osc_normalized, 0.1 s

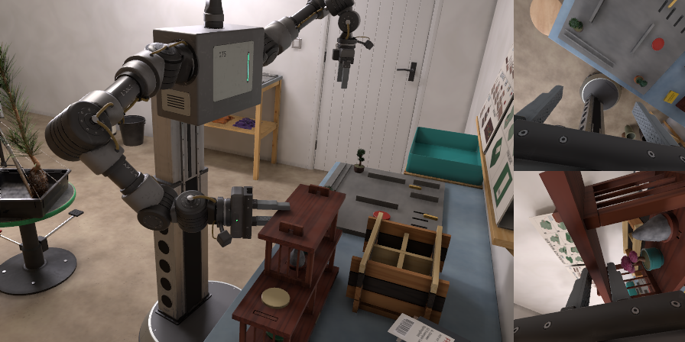R 541 -361 261, 82 57 0, 0 0 -100, 26. L 359 360 424, 0 0 -100, 50 -87 0, 110. Base. Camera 932 -1110 732, -49 78 -40, 84 55 4

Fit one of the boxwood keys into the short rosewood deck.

[-0.038, -0.026, -0.006, 0.000, 0.000, 0.000, 0.53, 0.000, 0.000, 0.000, 0.000, 0.000, 0.000, -1.00, 0.000, 0.000, 0.000]
